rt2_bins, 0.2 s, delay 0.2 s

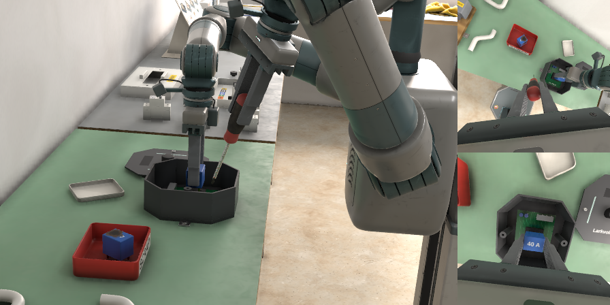R 457 -99 911, 0 0 -100, -1 -100 0, 47. L 352 99 1124, 31 -15 -94, 49 -82 29, 28. Base. Camera 276 1380 1512, 7 -94 -34, -99 -9 5

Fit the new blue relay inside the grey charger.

0 128 128 123 128 128 128 181 128 128 128 128 128 128 255 128 128 128
